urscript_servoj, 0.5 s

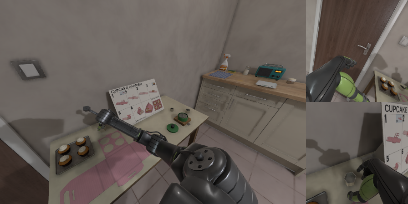R joints 45 22 -27 84 5 -82 88, 664 -255 77, 43 28 -86, 53 -85 -1, 42, tips 15 8 125, 15 86 126, 6 43 74, -10 40 66, -21 39 60. L joints 4 25 47 137 72 -86 50, 388 315 246, 46 -76 -46, -88 -44 -16, 96, tips 15 12 123, 21 -106 124, 4 -106 125, -13 -107 122, -28 -104 102. Torso joints 369. Base. Head -51 31. Camera 78 -70 562, 54 -67 -51, -78 -63 0
servoj([0.7779, 0.3886, -0.4748, 1.4623, 0.0948, -1.4299, 1.5402]) # right
rq_move(144) # right
set_thumb([0.015, 0.008, 0.125]) # right
set_index([0.015, 0.086, 0.126]) # right
set_middle([0.006, 0.043, 0.074]) # right
set_ring([-0.010, 0.040, 0.066]) # right
set_little([-0.021, 0.039, 0.060]) # right
servoj([0.0784, 0.4436, 0.8118, 2.3915, 1.2480, -1.5058, 0.8685]) # left
rq_move(0) # left
set_thumb([0.015, 0.012, 0.123]) # left
set_index([0.021, -0.106, 0.124]) # left
set_middle([0.004, -0.106, 0.125]) # left
set_ring([-0.013, -0.107, 0.122]) # left
set_little([-0.028, -0.104, 0.102]) # left
set_torso([0.369])
set_base([0.000, 0.000, 0.0000])
set_head([-0.8926, 0.5380])

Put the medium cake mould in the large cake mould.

servoj([0.8093, 0.3399, -0.5113, 1.3923, -0.0145, -1.4844, 1.6771]) # right
rq_move(155) # right
set_thumb([0.015, 0.013, 0.125]) # right
set_index([0.015, 0.082, 0.126]) # right
set_middle([0.006, 0.044, 0.074]) # right
set_little([-0.022, 0.039, 0.059]) # right
servoj([0.0770, 0.4416, 0.8110, 2.3903, 1.2471, -1.5043, 0.8657]) # left
set_head([-0.8912, 0.5386])
